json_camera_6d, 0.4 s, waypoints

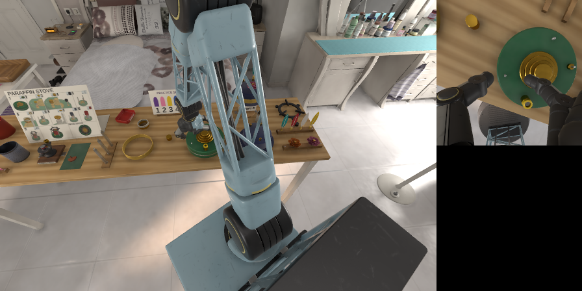R -143 -63 972, -10 35 93, 90 -36 24, 54, tips 0 -40 176, 30 124 157, 0 37 178, -30 124 157. Base. Camera 871, 0 -61 -79
{"arm": {"position": [-0.143, -0.063, 0.972], "rotation": [-0.416, -0.864, 0.283, 0.903, -0.358, 0.236], "gripper": 0.054, "thumb": [0.000, -0.040, 0.176], "index": [0.030, 0.124, 0.157], "middle": [0.000, 0.037, 0.178], "ring": [-0.030, 0.124, 0.157]}, "base": [0.000, 0.000, 0.000]}

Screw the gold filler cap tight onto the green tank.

{"arm": {"position": [-0.233, -0.096, 1.010], "rotation": [-0.881, -0.467, 0.082, 0.455, -0.784, 0.422], "gripper": 0.054, "thumb": [0.000, -0.039, 0.176], "index": [0.030, 0.124, 0.157], "middle": [0.000, 0.037, 0.178], "ring": [-0.030, 0.124, 0.157]}, "base": [0.000, 0.000, -0.001]}
